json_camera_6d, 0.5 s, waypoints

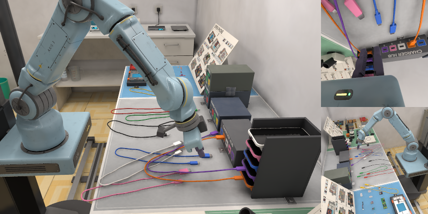R 117 120 717, 42 80 42, 4 -48 88, 18. Base. Camera 532, 0 -87 -48
{"arm": {"position": [0.117, 0.120, 0.717], "rotation": [-0.905, 0.351, 0.239, 0.045, -0.481, 0.876], "gripper": 0.018}, "base": [0.000, 0.000, 0.000]}

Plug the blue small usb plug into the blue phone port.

{"arm": {"position": [0.084, 0.124, 0.752], "rotation": [-0.906, 0.341, 0.250, 0.057, -0.488, 0.871], "gripper": 0.018}, "base": [0.000, 0.000, 0.000]}
